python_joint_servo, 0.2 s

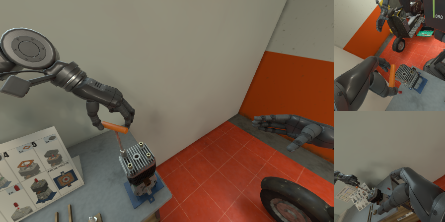R joints 25 127 -62 118 33 60 137, 279 -353 371, 1 98 -17, 100 -2 -6, 96, tips 15 -12 123, 21 106 124, 4 106 125, -13 107 122, -28 104 102. L joints 121 47 -98 108 133 -66 -32, 363 96 385, 0 1 -100, 0 100 1, 57, tips 16 -10 125, 24 -83 125, 6 -82 125, -10 -40 66, -22 -39 60. Torso joints 383. Base. Camera 76 -14 639, 79 -12 -61, -15 -99 0
right.servo_j([0.443, 2.221, -1.080, 2.055, 0.584, 1.052, 2.387])
right.gripper.move(0.096)
right.move_thumb(0.015, -0.012, 0.123)
right.move_index(0.021, 0.106, 0.124)
right.move_middle(0.004, 0.106, 0.125)
right.move_ring(-0.013, 0.107, 0.122)
right.move_little(-0.028, 0.104, 0.102)
left.servo_j([2.105, 0.828, -1.710, 1.879, 2.315, -1.153, -0.562])
left.gripper.move(0.057)
left.move_thumb(0.016, -0.010, 0.125)
left.move_index(0.024, -0.083, 0.125)
left.move_middle(0.006, -0.082, 0.125)
left.move_ring(-0.010, -0.040, 0.066)
left.move_little(-0.022, -0.039, 0.060)
torso.move(0.383)
base.move(0.000, 0.000, 0.000)

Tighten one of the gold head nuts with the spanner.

right.servo_j([0.444, 2.221, -1.081, 2.055, 0.584, 1.053, 2.386])
left.servo_j([2.070, 0.811, -1.680, 1.843, 2.355, -1.201, -0.659])
left.gripper.move(0.042)
left.move_thumb(0.010, -0.015, 0.124)
left.move_index(0.026, -0.081, 0.125)
left.move_little(-0.021, -0.039, 0.059)
